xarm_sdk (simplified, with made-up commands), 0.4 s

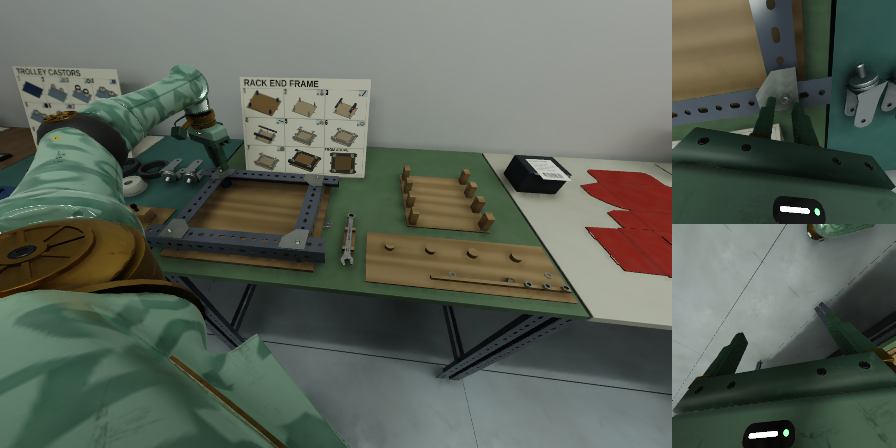R 342 -457 208, 0 -1 -100, 0 100 -1, 110. L 392 728 82, 0 1 -100, -23 97 1, 24. Base. Head 42 46. Camera 180 55 448, 51 47 -72, 67 -74 0
right.set_servo_cartesian([341.7, -456.7, 207.5, -179.6, 0.0, -179.8])
right.set_gripper_position(850)
left.set_servo_cartesian([391.9, 727.9, 81.8, 179.6, 0.0, -166.7])
left.set_gripper_position(188)
base.move(0.0, 0.0, 0.0)
head.move(42.4, 45.8)

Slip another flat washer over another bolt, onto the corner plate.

right.set_servo_cartesian([341.5, -457.3, 207.4, -179.6, 0.1, -179.8])
left.set_servo_cartesian([409.5, 658.1, 117.0, 179.6, 0.3, -164.2])
base.move(-0.2, 0.1, 0.0)
head.move(42.2, 45.8)
